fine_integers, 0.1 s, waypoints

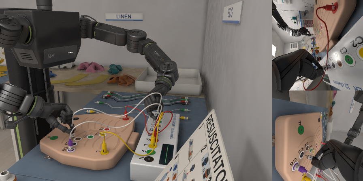R 398 -259 93, 73 17 -66, -25 97 -4, 2, tips 15 29 104, 13 50 105, 6 37 55, -9 35 49, -19 34 45. L 619 -73 112, 53 -54 -65, 71 70 -1, 2, tips 14 -29 104, 13 -50 106, 6 -37 56, -9 -36 49, -18 -34 45. Base. Camera 883 -740 431, -44 85 -30, 89 46 0
39848,-25888,9333,-3114,22775,917,187,1498,2920,10435,1332,5037,10491,552,3697,5532,-869,3533,4912,-1850,3411,4505,61945,-7286,11176,8853,21414,-4206,183,1400,-2908,10444,1341,-5024,10585,577,-3677,5561,-853,-3566,4927,-1787,-3400,4475,0,0,0

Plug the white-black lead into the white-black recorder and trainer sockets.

39848,-25888,8333,-3123,22426,800,0,1502,3461,10271,1413,4491,10321,549,3703,5552,-877,3534,4903,-1824,3410,4521,61852,-7109,10176,8749,21348,-4402,0,1482,-3432,10352,1420,-4430,10422,490,-3706,5495,-861,-3573,4924,-1753,-3395,4483,-1,36,-10
